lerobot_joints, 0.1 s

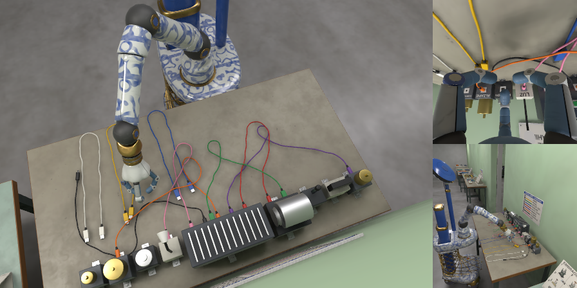R joints 69 33 36 95 -5 28 -88, 548 -356 64, 53 -11 -84, 58 77 27, 30, tips 0 -23 133, 20 12 133, -19 11 132. Torso joints 401. Base. Camera 861 -229 1086, -37 16 -92, 34 94 2
{"j1.pos": 68.9, "j2.pos": 32.7, "j3.pos": 35.9, "j4.pos": 94.7, "j5.pos": -4.8, "j6.pos": 28.4, "j7.pos": -87.6, "grip.pos": 21, "thumb_x.pos": 0.0, "thumb_y.pos": -23.2, "thumb_z.pos": 132.5, "index_x.pos": 19.8, "index_y.pos": 11.6, "index_z.pos": 132.8, "middle_x.pos": -19.4, "middle_y.pos": 11.3, "middle_z.pos": 132.4, "t1.pos": 401.3, "forward.pos": 0.0, "left.pos": 0.0, "turn_left.pos": 0.0}

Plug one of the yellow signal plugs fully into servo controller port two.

{"j1.pos": 69.1, "j2.pos": 38.1, "j3.pos": 34.3, "j4.pos": 89.0, "j5.pos": -6.1, "j6.pos": 28.7, "j7.pos": -89.2, "grip.pos": 21, "thumb_x.pos": 0.0, "thumb_y.pos": -23.1, "thumb_z.pos": 132.5, "index_x.pos": 19.4, "index_y.pos": 11.3, "index_z.pos": 132.9, "middle_x.pos": -19.6, "middle_y.pos": 11.5, "middle_z.pos": 132.5, "t1.pos": 401.3, "forward.pos": 0.0, "left.pos": 0.0, "turn_left.pos": 0.0}
